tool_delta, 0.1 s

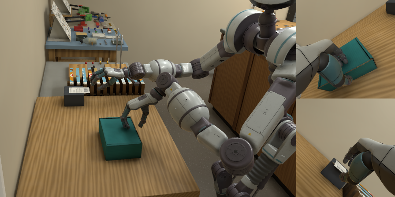R -229 703 1600, -72 69 -13, -61 -70 -37, 34, tips 21 31 153, 30 85 154, 6 85 155. L 2 717 1224, -7 100 -2, 96 7 28, 44, tips 22 -26 154, 30 -91 155, 6 -91 155. Base. Camera 1610, 4 43 90, 100 -9 0

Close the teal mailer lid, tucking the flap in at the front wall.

R503491515496494502499t500500500i500500500m500500500 L500500501500500500501t500500500i500500500m500500500
